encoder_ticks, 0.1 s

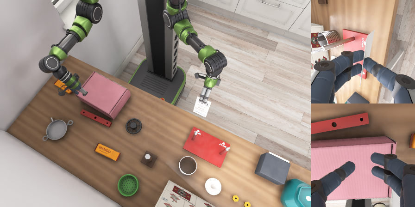R joints -3 18 79 40 -92 98, 578 -124 975, 0 0 -100, -3 -100 0, 24, tips 0 -21 145, 12 20 146, -12 20 146. L joints 55 -13 114 -6 -99 -58, 328 484 979, 60 6 -80, -80 8 -59, 0, tips 0 7 144, 12 -5 146, -12 -6 146. Torso joints 799. Base. Camera 799 507 1965, -32 -22 -92, -46 88 -5
2013,2250,2948,2501,1001,3164,24,0,-21,145,12,20,146,-12,20,146,2677,1903,3350,1982,921,1393,0,0,7,144,12,-5,146,-12,-6,146,799,0,0,2048

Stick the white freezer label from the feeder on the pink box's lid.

2024,2241,2962,2501,993,3163,24,0,-21,145,12,20,147,-12,20,147,2647,1899,3357,1989,905,1423,0,0,0,141,12,3,143,-12,0,143,799,0,0,2048
